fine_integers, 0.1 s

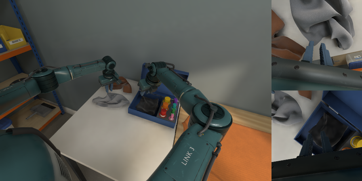R 627 -105 125, 25 28 -93, 76 -65 0, 22. L 641 134 54, 8 12 -99, -83 56 0, 17. Base. Camera 78 -235 605, 73 24 -64, 35 -93 5
62749,-10517,12488,-26702,-12268,-5199,2195,64065,13357,5381,-14147,26570,1096,1745,0,0,0

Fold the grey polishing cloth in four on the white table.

62745,-10502,12485,-26702,-12270,-5198,2195,64515,13181,4977,-13476,26688,1128,4645,-14,16,0
